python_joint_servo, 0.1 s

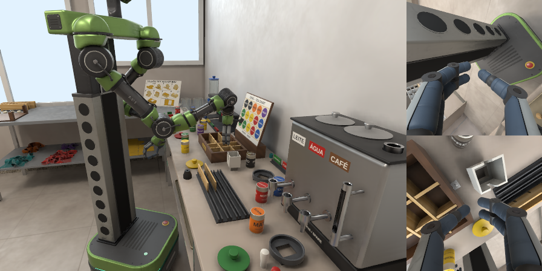R joints -33 34 82 22 -102 125, 556 98 910, 3 -26 -97, 9 -96 26, 13, tips 0 -16 145, 12 14 146, -12 14 146. L joints 2 -56 130 0 -74 -142, 42 164 730, -49 -42 -76, 59 49 -64, 12, tips 0 15 145, 12 -14 146, -12 -14 147. Torso joints 577. Base. Camera 762 -1048 1358, -26 90 -34, 96 28 0
right.servo_j([-0.574, 0.590, 1.434, 0.392, -1.787, 2.179])
right.gripper.move(0.013)
right.move_thumb(0.000, -0.016, 0.145)
right.move_index(0.012, 0.014, 0.146)
right.move_middle(-0.012, 0.014, 0.146)
left.servo_j([0.030, -0.977, 2.269, 0.004, -1.289, -2.472])
left.gripper.move(0.012)
left.move_thumb(0.000, 0.015, 0.145)
left.move_index(0.012, -0.014, 0.146)
left.move_middle(-0.012, -0.014, 0.147)
torso.move(0.577)
base.move(0.000, 0.000, 0.000)

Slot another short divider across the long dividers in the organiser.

right.servo_j([-0.520, 0.536, 1.542, 0.322, -1.792, 2.312])
right.gripper.move(0.012)
right.move_index(0.012, 0.013, 0.146)
left.servo_j([0.029, -0.977, 2.269, 0.003, -1.289, -2.471])
left.move_thumb(0.000, 0.014, 0.145)
